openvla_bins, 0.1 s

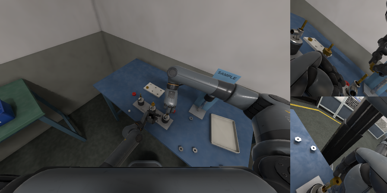R 152 77 599, 0 61 79, -25 77 -59, 17, tips 16 29 123, 25 63 125, 6 62 124, -14 43 56. L 92 137 662, 96 9 26, 9 78 -62, 0, tips 23 -44 81, 24 -47 124, 6 -44 75, -13 -40 67. Base. Head 0 52. Camera 697, 0 -62 -79

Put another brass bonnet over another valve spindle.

128 128 128 128 128 128 5 128 128 128 128 128 128 128 128 128 128 128 128 128 128 128 128 128 128 0 128 128 128 128 128 128 128 128 128 128 128 128 128 128 128 128 128
